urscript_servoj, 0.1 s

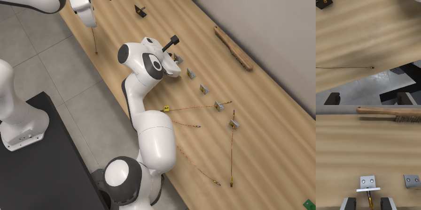R joints 17 87 71 49 -121 65 -99, 733 201 48, 71 -2 -70, -2 -100 0, 34. L joints 61 -30 -71 135 -30 56 -190, 533 468 211, 7 -6 -100, -33 -94 3, 80. Camera 402 -320 954, 16 37 -91, 83 -55 -8
servoj([0.3022, 1.5144, 1.2396, 0.8628, -2.1109, 1.1282, -1.7202]) # right
rq_move(145) # right
servoj([1.0698, -0.5300, -1.2424, 2.3511, -0.5299, 0.9829, -3.3134]) # left
rq_move(0) # left

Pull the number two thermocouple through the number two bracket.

servoj([0.2158, 1.4769, 1.2120, 1.0259, -2.1337, 1.1005, -1.6768]) # right
